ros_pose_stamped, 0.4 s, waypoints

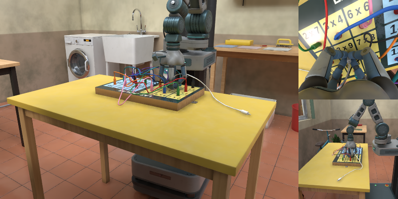R 405 128 53, 0 -1 -100, -96 -29 0, 14, tips 0 -14 154, 12 0 153, 0 19 156, -15 0 154. Base. Camera 1447 556 349, -84 -44 -31, -46 89 -1
pose: {position: {x: 0.4051, y: 0.1278, z: 0.0535}, orientation: {x: 0.802, y: -0.597, z: 0.003, w: 0.001}}
gripper: {position: 0.0137}
thumb: {thumb_x: 0.0000, thumb_y: -0.0139, thumb_z: 0.1537}
index: {index_x: 0.0122, index_y: 0.0000, index_z: 0.1528}
middle: {middle_x: 0.0000, middle_y: 0.0188, middle_z: 0.1559}
ring: {ring_x: -0.0153, ring_y: 0.0000, ring_z: 0.1544}
base: {forward: 0.0000, left: 0.0000, turn_left: 0.000}

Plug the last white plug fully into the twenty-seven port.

pose: {position: {x: 0.4050, y: 0.1278, z: 0.0581}, orientation: {x: 0.802, y: -0.597, z: 0.003, w: 0.001}}
gripper: {position: 0.0336}
thumb: {thumb_x: 0.0000, thumb_y: -0.0258, thumb_z: 0.1575}
index: {index_x: 0.0250, index_y: 0.0000, index_z: 0.1581}
middle: {middle_x: 0.0000, middle_y: 0.0258, middle_z: 0.1570}
ring: {ring_x: -0.0260, ring_y: 0.0000, ring_z: 0.1572}
